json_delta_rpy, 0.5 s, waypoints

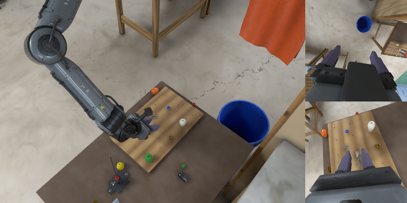R 349 -349 59, 6 70 -71, 100 -9 0, 32. L 541 374 592, 0 0 -100, 0 -100 0, 94. Base. Camera 710 -742 1040, -37 40 -84, 74 68 0

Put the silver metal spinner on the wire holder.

{"right": {"position": {"x": -0.8, "y": -0.6, "z": -30.0}, "rotation": {"roll": -0.4, "pitch": -0.3, "yaw": -0.5}, "grip": 0.26}, "left": {"position": {"x": 0.0, "y": 0.0, "z": 0.1}}, "base": {"forward": 0.0, "left": 0.2, "turn_left": 0.0}}
